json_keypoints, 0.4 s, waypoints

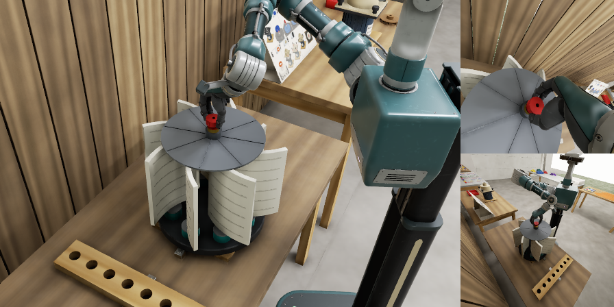R 443 -137 1069, 1 0 -100, 55 -83 0, 30, tips 13 23 124, 24 68 125, 5 69 125, -10 43 56, -22 41 51. Base. Camera 416 863 1801, -2 -76 -64, -100 -1 4
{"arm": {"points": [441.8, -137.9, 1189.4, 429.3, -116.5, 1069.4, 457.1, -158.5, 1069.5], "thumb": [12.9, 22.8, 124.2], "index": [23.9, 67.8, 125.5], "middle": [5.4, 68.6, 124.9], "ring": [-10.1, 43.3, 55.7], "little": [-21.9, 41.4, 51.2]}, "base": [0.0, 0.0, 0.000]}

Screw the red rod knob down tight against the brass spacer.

{"arm": {"points": [445.0, -136.3, 1189.9, 433.2, -121.8, 1069.8, 456.5, -151.2, 1069.9], "thumb": [13.1, 21.8, 124.3], "index": [24.7, 67.9, 125.5], "middle": [5.4, 69.7, 124.9], "ring": [-10.2, 43.6, 55.4], "little": [-21.1, 40.6, 51.9]}, "base": [0.0, 0.1, 0.000]}
